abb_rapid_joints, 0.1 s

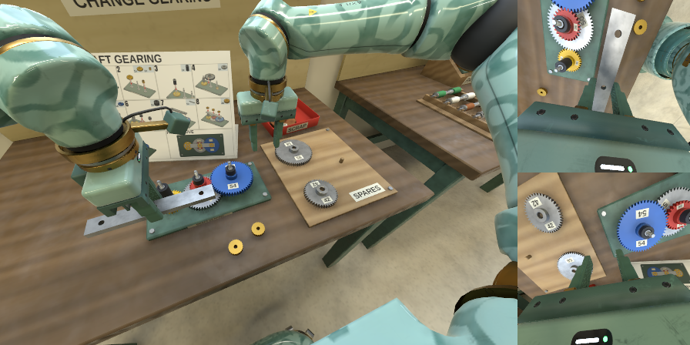R joints 130 36 -108 102 -103 100 -142, 533 -162 128, 0 0 -100, 12 99 0, 43. L joints 123 29 -91 118 -109 109 -36, 433 82 140, 0 0 -100, -100 -2 0, 28. Torso joints 175. Base. Camera 217 -27 413, 62 -23 -75, -35 -94 0
T_ROB_R: MoveAbsJ [130.4,35.8,-107.6,101.6,-102.8,100.4,-142.3], vmax, fine, tool0;
T_ROB_R: g_MoveTo 43.4;
T_ROB_L: MoveAbsJ [123.0,29.5,-90.6,118.3,-109.3,109.3,-35.6], vmax, fine, tool0;
T_ROB_L: g_MoveTo 27.9;
Set_torso [174.7];
Set_base [0.0,0.0,0.0];

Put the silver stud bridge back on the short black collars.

T_ROB_R: MoveAbsJ [131.1,39.2,-108.5,102.8,-103.3,100.8,-142.8], vmax, fine, tool0;
T_ROB_L: MoveAbsJ [123.0,22.5,-91.6,107.0,-109.2,108.9,-39.7], vmax, fine, tool0;
T_ROB_L: g_MoveTo 17.8;
Set_base [-0.1,0.1,0.0];
